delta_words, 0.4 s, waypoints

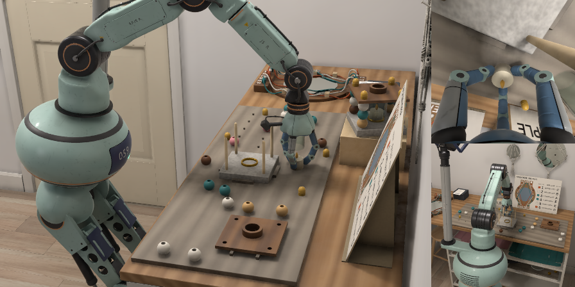R 201 826 1665, 0 100 0, 40 0 91, 32, tips 0 -25 146, 20 12 145, -21 12 145. Base. Camera 1640, -1 42 91, 100 3 0

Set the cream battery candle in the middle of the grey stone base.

R up 9 close 15t500510496i487492494m513493494
